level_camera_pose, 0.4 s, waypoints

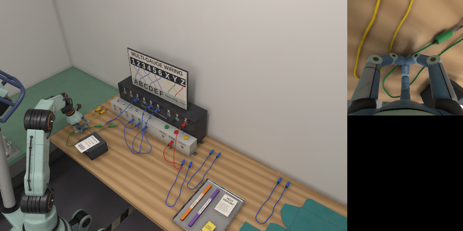R -587 1177 1270, 24 97 10, 75 -12 -65, 0, tips 0 -7 133, 6 3 134, -6 5 133. Base. Camera 1186, -2 65 76, 100 3 0
R353794568524597510575488435000t500500500i500500500m500500500 B500500500

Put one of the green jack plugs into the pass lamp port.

R352794567523597509575489435004t500493500i506503498m495502499
